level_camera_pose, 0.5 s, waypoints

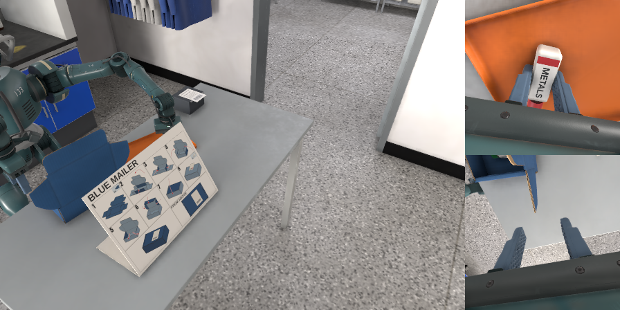R -605 709 691, -3 100 3, 81 5 -58, 51. L -267 941 1166, 0 100 1, -98 0 -22, 29. Base. Camera 964, 0 66 76, 100 0 0
R349677423497600503581505442051 L433735542500600501402500478029 B500500500

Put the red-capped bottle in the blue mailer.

L433724541500600501402500480012
